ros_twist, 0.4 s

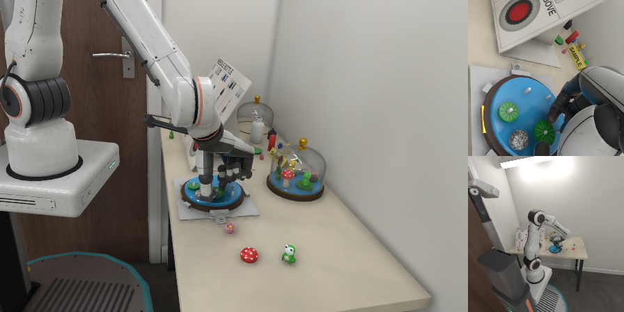R 504 -55 810, 9 -3 -100, 42 91 1, 17, tips 24 39 154, 25 92 156, 9 62 97, -15 59 86, -31 57 78. Base. Camera 520 -749 1233, 2 91 -42, 100 3 9

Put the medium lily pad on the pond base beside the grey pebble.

twist: {linear: {x: -0.002, y: 0.000, z: -0.015}, angular: {x: 0.00, y: 0.00, z: 0.00}}
gripper: {position: 0.002}
thumb: {thumb_x: 0.000, thumb_y: 0.000, thumb_z: 0.000}
index: {index_x: 0.000, index_y: 0.000, index_z: 0.000}
middle: {middle_x: 0.000, middle_y: 0.000, middle_z: 0.000}
ring: {ring_x: 0.000, ring_y: 0.000, ring_z: 0.000}
little: {little_x: 0.000, little_y: 0.000, little_z: 0.000}
cmd_vel: {linear: {x: 0.000, y: 0.000}, angular: {z: 0.000}}
